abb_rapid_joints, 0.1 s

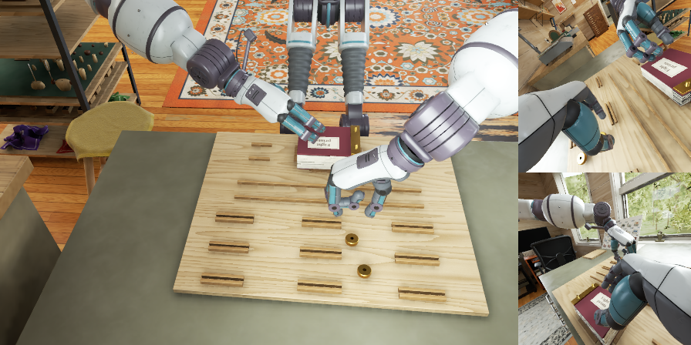R joints 119 62 -112 123 -92 8 -142, 597 -45 108, -21 69 -69, 88 44 17, 49, tips 21 23 153, 30 93 154, 6 93 154. L joints 123 32 -106 77 126 -53 -59, 820 50 76, 0 2 -100, -1 100 2, 23, tips 22 -28 153, 22 -89 155, 8 -55 93. Torso joints 370. Base. Camera 1431 -30 772, -71 -11 -70, -11 99 -5
T_ROB_R: MoveAbsJ [119.1,61.7,-112.0,123.0,-91.6,7.7,-142.2], vmax, fine, tool0;
T_ROB_R: g_MoveTo 49.4;
T_ROB_R: Set_thumb [21.3,23.3,152.7];
T_ROB_R: Set_index [29.7,93.3,154.4];
T_ROB_R: Set_middle [6.1,92.8,154.1];
T_ROB_L: MoveAbsJ [123.1,31.7,-106.0,76.7,126.0,-53.1,-59.5], vmax, fine, tool0;
T_ROB_L: g_MoveTo 23.1;
T_ROB_L: Set_thumb [21.7,-28.1,152.7];
T_ROB_L: Set_index [22.2,-88.7,154.6];
T_ROB_L: Set_middle [8.5,-54.6,92.5];
Set_torso [369.8];
Set_base [0.0,0.0,0.0];

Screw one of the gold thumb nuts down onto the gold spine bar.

T_ROB_R: g_MoveTo 49.5;
T_ROB_R: Set_thumb [21.4,23.6,152.7];
T_ROB_R: Set_index [29.7,92.7,154.3];
T_ROB_R: Set_middle [6.1,92.2,154.0];
T_ROB_L: MoveAbsJ [121.8,29.9,-104.9,72.4,127.3,-54.7,-62.6], vmax, fine, tool0;
T_ROB_L: g_MoveTo 22.2;
T_ROB_L: Set_thumb [21.7,-30.1,152.3];
T_ROB_L: Set_index [22.6,-86.5,154.0];
Set_base [-0.1,0.1,0.0];
